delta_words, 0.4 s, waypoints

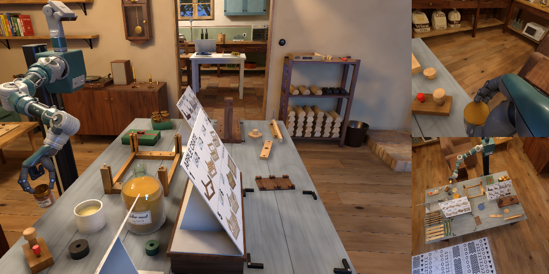R -540 496 747, 17 91 -37, -91 0 -42, 39, tips 15 19 124, 24 69 125, 6 75 126, -10 41 58, -22 41 53. Base. Camera 656, -1 40 92, 100 1 0

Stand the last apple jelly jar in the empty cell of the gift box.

R right 11 up 95 away 13 ccw 2 close 14t500519496i499496499m500487496r500502498l500500499 B500500500
